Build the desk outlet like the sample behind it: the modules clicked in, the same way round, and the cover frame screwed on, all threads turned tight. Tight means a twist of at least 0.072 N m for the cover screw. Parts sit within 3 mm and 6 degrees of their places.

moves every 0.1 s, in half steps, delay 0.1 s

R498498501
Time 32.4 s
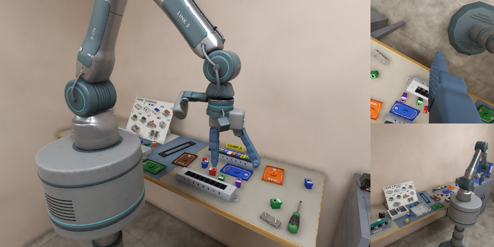C519 R521574373500600500406499535090e459443403

R497492514500502500500
R492482535499506498500
R489470560499512496500
R485464577499518496500
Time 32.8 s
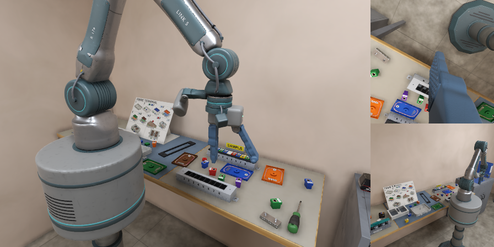C519 R520571379501600500408501539090e455441407

R485458593500524496500
R484452606502530495500
R482446616501534493500
R480444621502538492500
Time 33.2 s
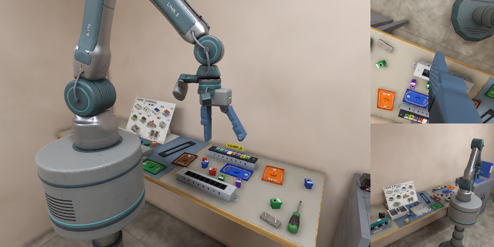C519 R516561403505600498420505560090e443436418

R480444623506542491500
R483444622509546491500
R483444622511548491500
R481444623513548490500
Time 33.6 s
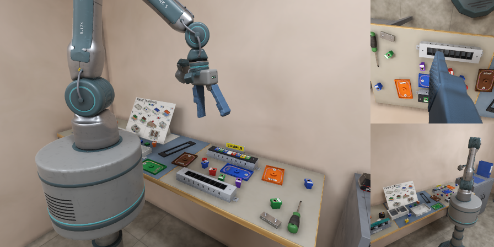C519 R514551425510599499441507580090e428433424

R480444622515550492500
R480444622518550493500
R481444623520550493500
R480442624522550495500
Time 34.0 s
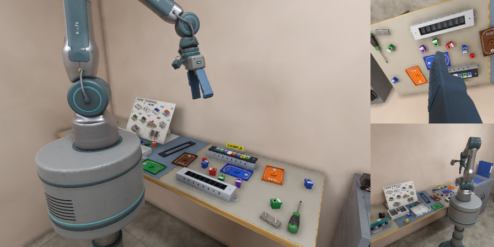C519 R510540450517599503473501596090e418432423

R481442624522550496500
R481442622525550498500
R480444624526548500500
R480442624527546502500
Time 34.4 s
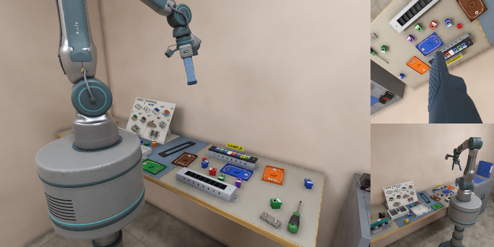C519 R507529475521597511509487599090e416432422

R481442625525542505500
R481442623525540506500
R480444622523536507500
R481444620523534507500
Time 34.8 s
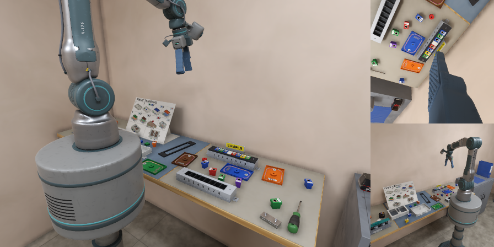C519 R502516503522595520540472587090e420432425

R482448611519528509500
R484454600517522508500
R486460582513516506500
R487468566509512504500
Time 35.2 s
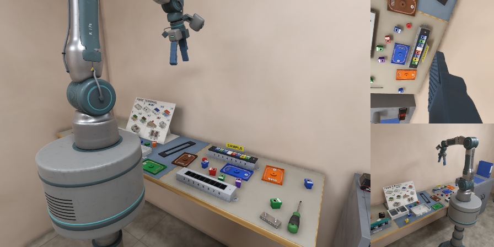C519 R500508523521594526554467577090e426433432

R493476541506508502500
R495488518
R497496501502500501500
hold
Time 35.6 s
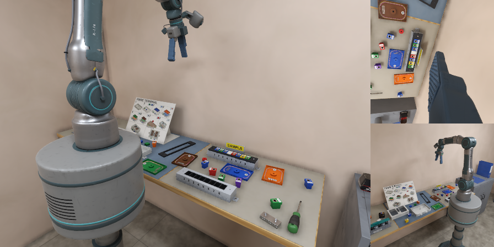C519 R499506527521594527557466575090e427433435

R499498497
E510506
E534521
E568542
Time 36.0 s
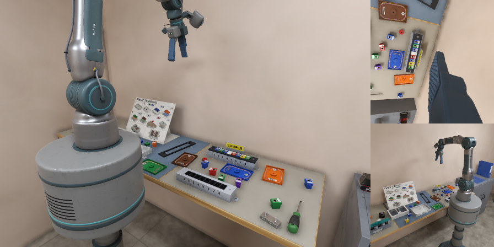C519 R499506527520594527557466575090e427433435

E602563
E624577
E630581
E617573
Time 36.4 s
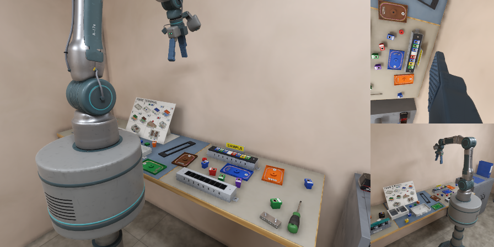C519 R499506527520594527557466575090e427433435

E588555
hold
hold
hold
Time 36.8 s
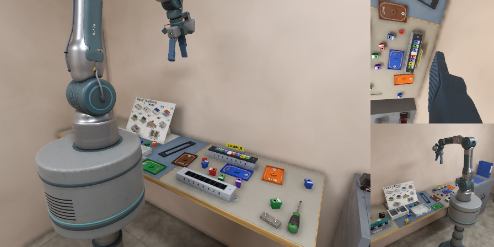C519 R499506527520594527557466575090e427433435

hold
hold
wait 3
R498504497e501506502
R498514497e501516502
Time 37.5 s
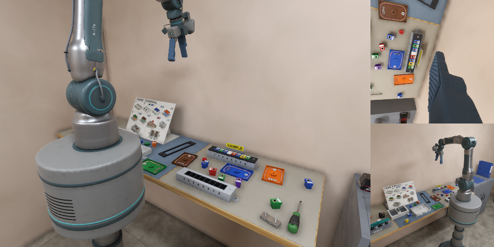C519 R499507527520594527557466575090e427434435

R498524497e501528502
R497532500e501536502
R497538500e501542502
R499546498e502544503
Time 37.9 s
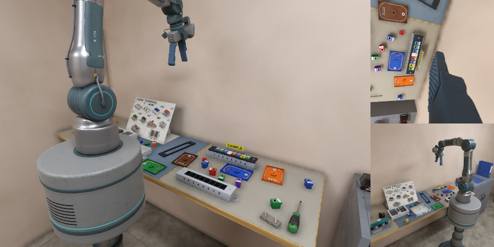C519 R499513527520594527557466575090e427440435

R498552497e502544503
R498548497e501544502
R496544498e501544502
R499540498e501544502
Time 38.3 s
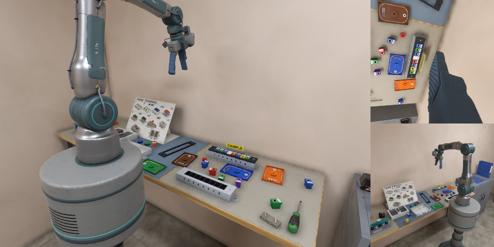C519 R499524527520594527557466575090e427449435

R499542498e501544502
R499540498e501544502
R496540498e501544502
R496538498e501544502
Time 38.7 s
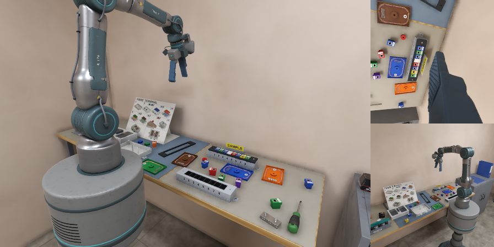C519 R499534527520594527557466575090e427458435

R499542498e501544502
R499540498e501544502
R499542498e501544502
R498540497e501544502
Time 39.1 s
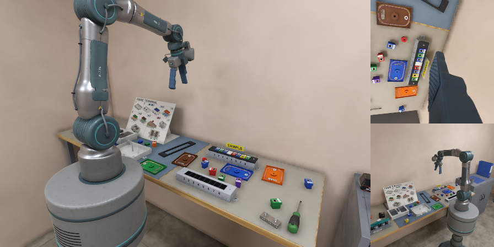C519 R499543527520594527557466575090e427467435

R498538497e501544502
R499540498e501544502
R499542498e501544502
R499544498e501544502
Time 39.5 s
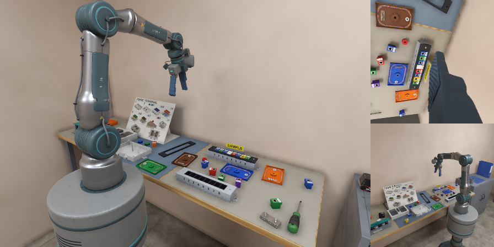C519 R499552527520594527557466575090e427476435

R498542497e501544502
R496540498e501544502
R497540500e501544502
R499540498e501544502
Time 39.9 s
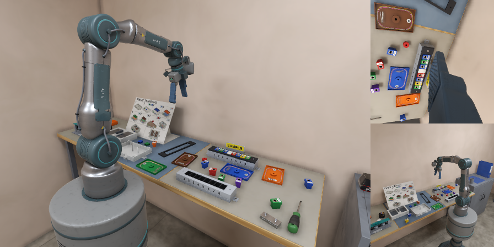C519 R499560527520594527557466575090e427485435

R499540498e501544502
R498540497e501544502
R497540500e501544502
R499536498e501544502
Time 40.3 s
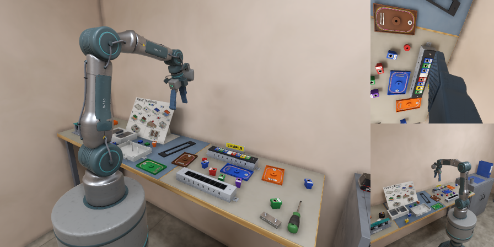C519 R499570527520594527557466575090e427494435

R499528498e500544500
R498518497e500532500
R498510497e500516500
hold
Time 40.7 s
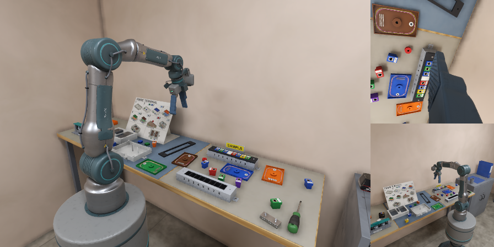C519 R499573527520594527557466575090e427501435

R499500498
hold
hold
R504516489500498500462
R514534479498494497500
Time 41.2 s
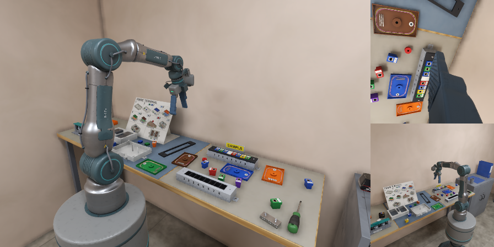C519 R500576526520594527556466576084e427501435

R525550466486474491500
R529556459471452484500
R531560459459436481500
R528556461457428481500
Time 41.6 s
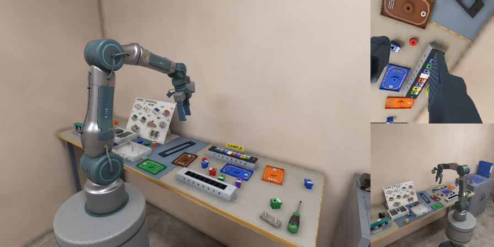C519 R505586519522596517528477593052e430502438

R523550464454426484500
R523544463455424486500
R521542467454424490500
R520540468454424494500
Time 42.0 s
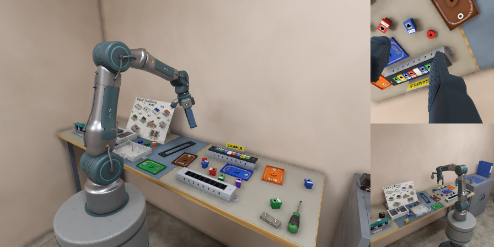C519 R511596512527596500474508596052e435503443

R519538470453426497500
R519538469453426500500
R520536470452426504500
R520536472452426508500
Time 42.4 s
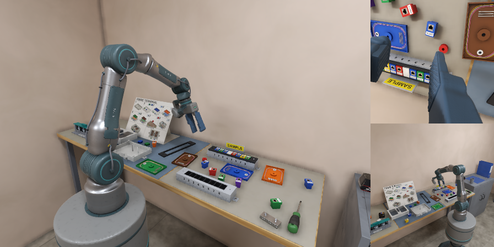C519 R515604506531594484430535562052e439505449

R519536473452426508500
R518538472453426511500
R518540472451426513500
R519542471451428517500
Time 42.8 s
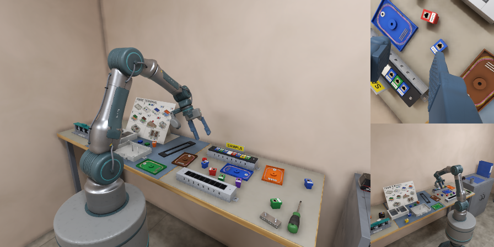C519 R519613501536588471408539504052e444508455

R520544471450428518500
R521546472452430521500
R520552472453434522500
R518558474455440520500
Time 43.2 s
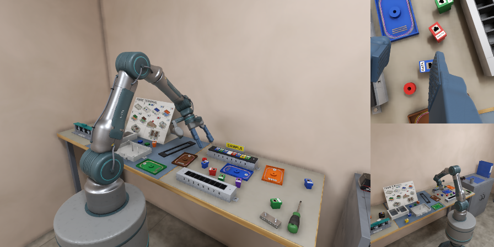C519 R524625494541582459419513443052e449512461

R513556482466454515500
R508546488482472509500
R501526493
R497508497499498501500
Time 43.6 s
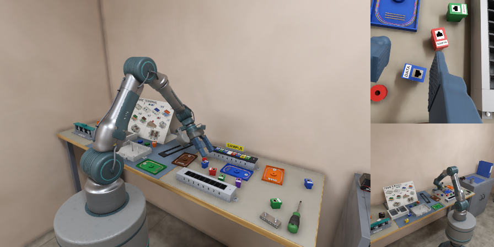C519 R526633492544579457430500429052e453516466

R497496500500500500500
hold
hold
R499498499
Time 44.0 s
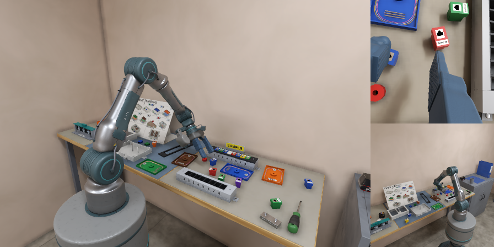C519 R526633492544579457430500429052e453516466

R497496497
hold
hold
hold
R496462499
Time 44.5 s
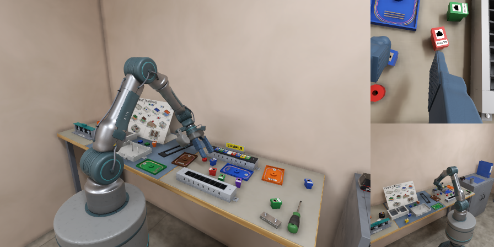C519 R526633492544579457430500429052e453516466

R496426499
R496404499
R497408497
R499410499
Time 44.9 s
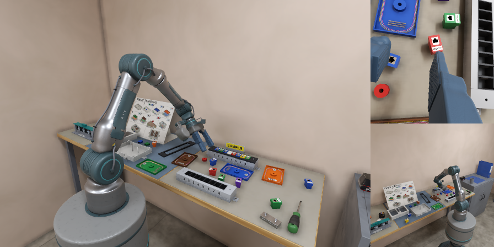C519 R526617492544579457430500429052e447511459

R499414499
R497444497
hold
hold
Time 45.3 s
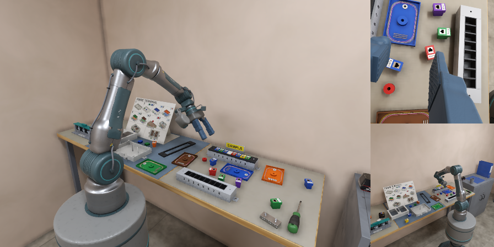C519 R526605492544579457430500429052e444508455

hold
R507512504
R517530511499502499500
R531558520499504499500
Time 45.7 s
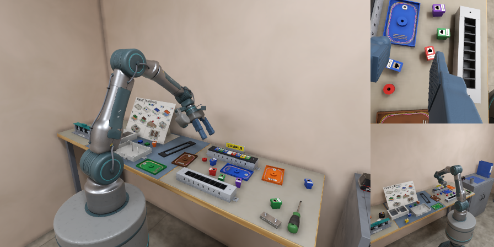C519 R527607493544579457430500429052e446510457

R540576525500506500500
R541586523501506499500
R534586519501506499500
R520572513
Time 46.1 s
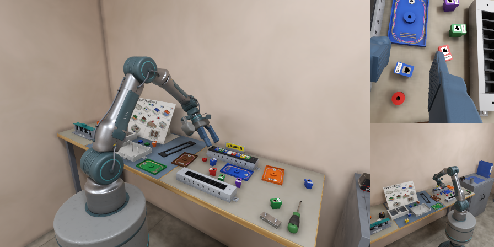C519 R536625498542579454426500433052e457519468

R507552507
R499524501
R496506499500500500500
hold
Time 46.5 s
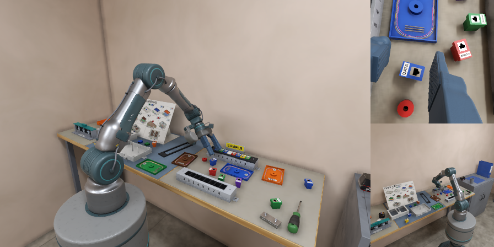C519 R537633499542579454426500433052e460523472

hold
R499512499
R501528499
R501544499
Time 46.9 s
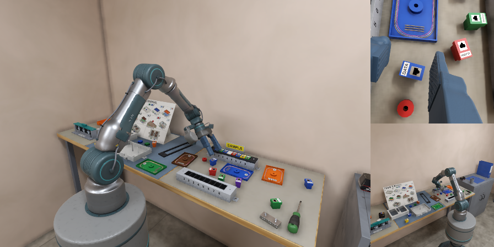C519 R537636499541579454426500433052e462524473

R500548500
R499542499
R497528500501500499492
R499512501
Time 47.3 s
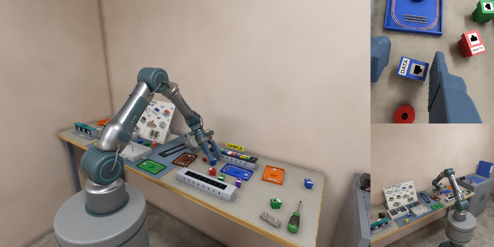C519 R538644499541579454426500433052e465528476

R500500503
R502496501
hold
hold
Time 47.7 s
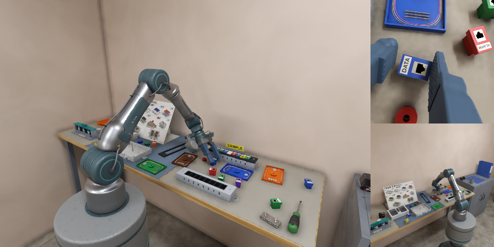C519 R538645499542579454426501433044e465528477

R498496499500500500460
R497496500500500500460
R497498500500500500460
R498498499500500500462
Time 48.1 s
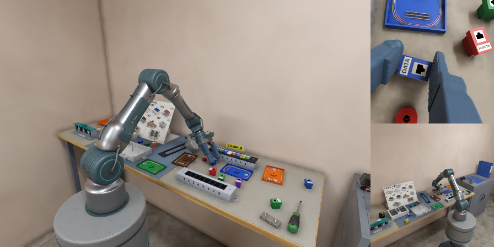C519 R538645499542579454426500433036e465528477

hold
hold
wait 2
R496478499
R495454496
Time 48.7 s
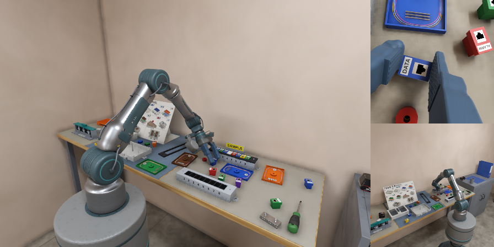C519 R538644499541579454426500433036e465528476

R491422489
R484406475500498500500
R471406448500494497500
R457420419500492497500
